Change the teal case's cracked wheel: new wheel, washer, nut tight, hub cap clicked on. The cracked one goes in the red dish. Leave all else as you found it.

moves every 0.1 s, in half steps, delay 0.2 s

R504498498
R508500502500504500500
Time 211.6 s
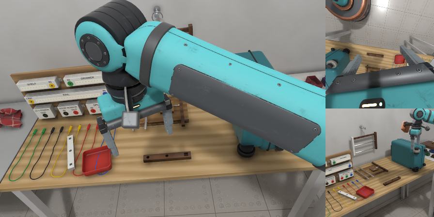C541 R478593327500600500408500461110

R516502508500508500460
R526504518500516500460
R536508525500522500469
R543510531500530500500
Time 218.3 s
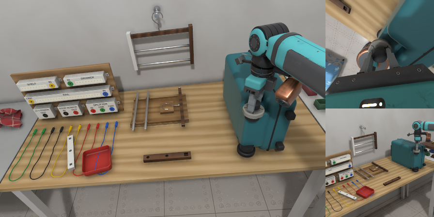C541 R561637393496600496568505573036

R506466522
R511472552
R518482584
R524492612
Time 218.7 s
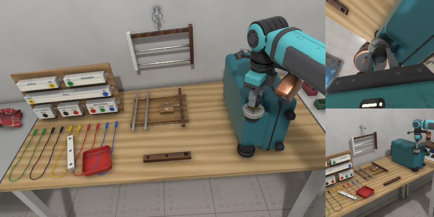C541 R561631395500600500568500573036

R528498629
R530498635
R528498633
R526500620
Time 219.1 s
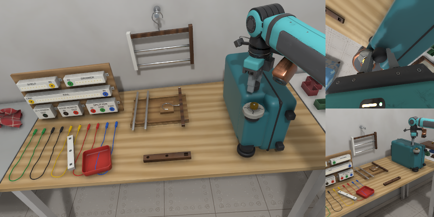C541 R565629413500600499568501573036

R522502602
R517508574
R509514548
R504518524
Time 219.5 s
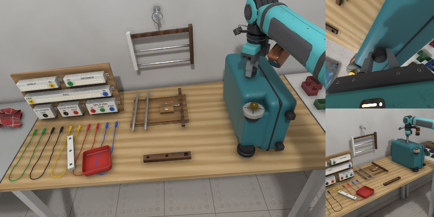C541 R570630435500600499568501573036

R502518508
hold
R500504496
hold
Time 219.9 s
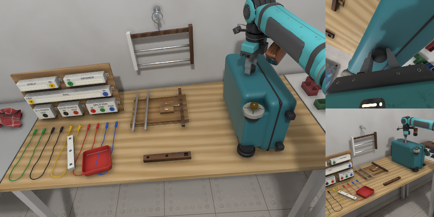C541 R571633442500600499568501573036

hold
hold
R498498498500500500516
hold
hold
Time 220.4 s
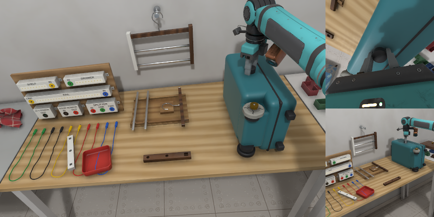C541 R571634442500600500568500573036

hold
R500490498502502500500
R500478498
R498464492500504500500
R496456484500506500500
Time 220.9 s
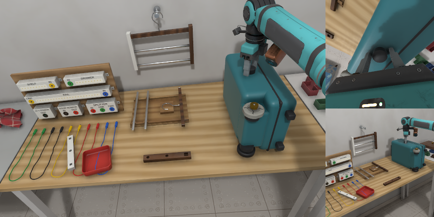C541 R571634442500600500568500573052

R493462460500508500500
R485476428500512500500
R478490392500516500486
R472502367500522500500
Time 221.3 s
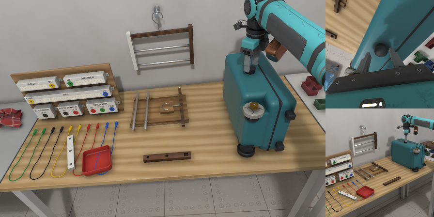C541 R570628440500600500571500571052

R471506357500524500500
R471510355500524500500
R472510365500520500500
R476508384500516500500
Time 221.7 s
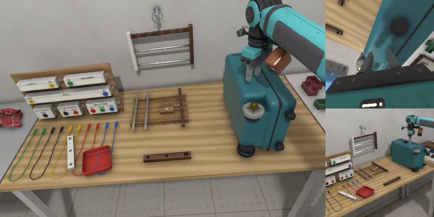C541 R566627419500600500579500562038

R482504410498512500500
R489502440
R493500464498504500500
hold
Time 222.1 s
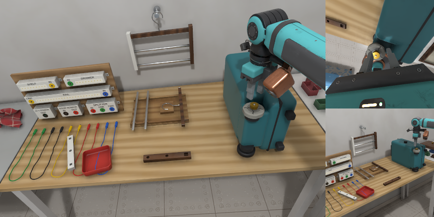C541 R562629398500600501585499552038

hold
hold
R502498498
hold
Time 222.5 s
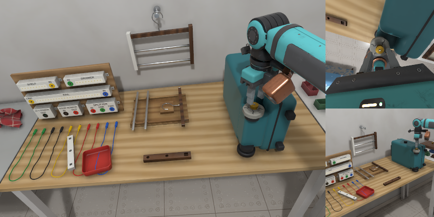C541 R561629393500600500586500551038

hold
R500506498
R500514498
R500524498
R500530498
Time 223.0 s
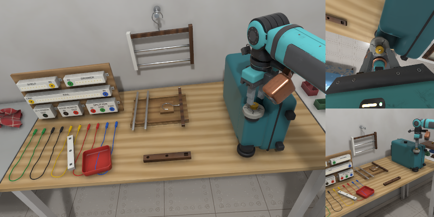C541 R561630393500600500586500551038

R500528498
R500520498
hold
hold
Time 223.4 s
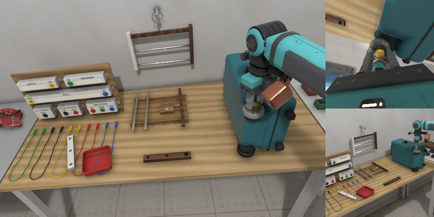C541 R561635393500600500586500551038

hold
R502498498500500500462
hold
hold
hold
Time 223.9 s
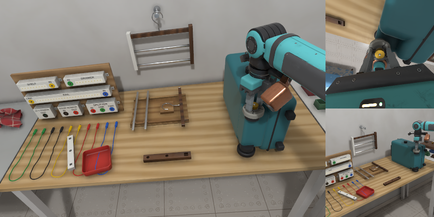C541 R561636393500600500586500551033

R500498498500476500500
R500498498500432500500
R500498498500392502500
R500498498500370502500
